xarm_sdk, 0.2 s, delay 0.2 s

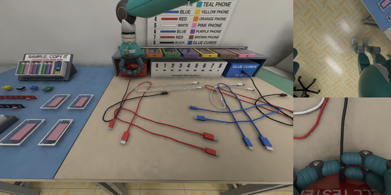R 540 -342 33, 2 -2 -100, 69 72 0, 2, tips 0 -11 129, 12 7 130, -12 10 131. L 344 332 491, 0 0 -100, 0 -100 0, 126, tips 0 75 145, 12 -74 147, -12 -74 147. Base. Head -46 39. Camera 167 -61 253, 54 -56 -63, -72 -70 0
right.set_servo_cartesian([540.4, -342.4, 32.8, 179.8, 1.6, 136.2])
right.set_gripper_position(17)
right.move_thumb(0.0, -10.7, 129.4)
right.move_index(11.5, 7.5, 129.8)
right.move_middle(-11.5, 10.3, 131.3)
left.set_servo_cartesian([344.3, 331.6, 490.6, -180.0, -0.1, 0.0])
left.set_gripper_position(850)
left.move_thumb(0.0, 75.1, 145.4)
left.move_index(11.5, -74.1, 146.5)
left.move_middle(-11.5, -74.1, 146.5)
base.move(0.0, 0.0, 0.0)
head.move(-45.9, 39.1)

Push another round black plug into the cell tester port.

right.set_servo_cartesian([541.0, -343.1, 32.8, 179.8, 1.7, 136.2])
right.set_gripper_position(0)
right.move_thumb(0.0, -12.7, 128.4)
right.move_index(11.5, 11.5, 129.8)
right.move_middle(-11.5, 11.3, 129.3)
left.set_servo_cartesian([345.8, 330.6, 490.5, -179.9, 0.0, 0.0])
base.move(0.0, -0.1, 0.0)
head.move(-45.7, 39.1)
